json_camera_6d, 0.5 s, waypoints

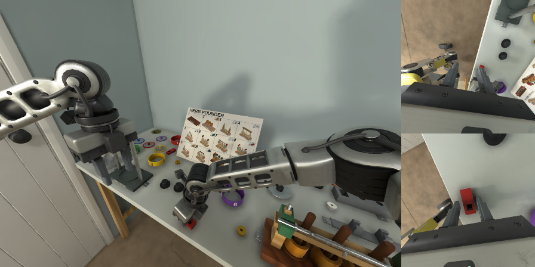R -44 280 449, -20 80 56, 61 -35 71, 38. L -199 94 324, 0 90 44, 51 -38 78, 43. Base. Camera 477, 0 -90 -44
{"right": {"position": [-0.044, 0.280, 0.449], "rotation": [-0.764, -0.490, 0.420, 0.613, -0.345, 0.711], "gripper": 0.038}, "left": {"position": [-0.199, 0.094, 0.324], "rotation": [-0.862, -0.220, 0.456, 0.507, -0.377, 0.775], "gripper": 0.043}, "base": [0.000, 0.000, 0.000]}

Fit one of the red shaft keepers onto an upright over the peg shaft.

{"right": {"position": [-0.043, 0.293, 0.455], "rotation": [-0.766, -0.489, 0.417, 0.609, -0.346, 0.714], "gripper": 0.000}, "left": {"position": [-0.199, 0.094, 0.324], "rotation": [-0.862, -0.220, 0.457, 0.507, -0.377, 0.775], "gripper": 0.043}, "base": [0.000, 0.000, 0.000]}
